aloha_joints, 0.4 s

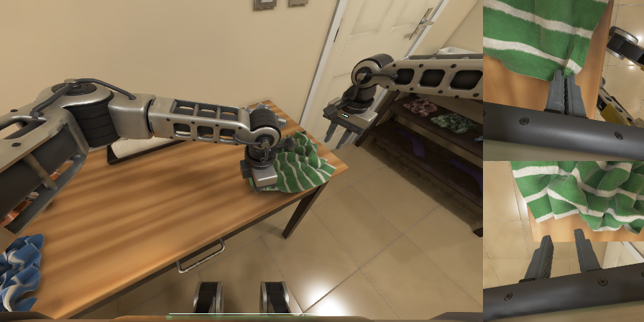R joints 101 46 -116 83 -80 74 -96, 508 -290 886, 0 -1 -100, 77 64 -1, 30. L joints 83 8 -99 94 -98 79 12, 374 -45 836, 0 -2 -100, -97 -24 0, 2. Torso joints 384. Base. Head 0 50. Camera 117 0 1253, 65 0 -76, 0 -100 0
[1.441, 0.133, -1.736, 1.649, -1.717, 1.379, 0.208, 0.02, 1.771, 0.801, -2.029, 1.444, -1.393, 1.291, -1.679, 0.27, 0.384, 0.000, 0.000, 0.000, 0.001, 0.868]

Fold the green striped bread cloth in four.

[1.448, 0.202, -1.744, 1.741, -1.719, 1.400, 0.306, 0.00, 1.763, 0.816, -2.032, 1.502, -1.416, 1.271, -1.697, 0.27, 0.384, 0.000, 0.000, 0.000, 0.002, 0.866]
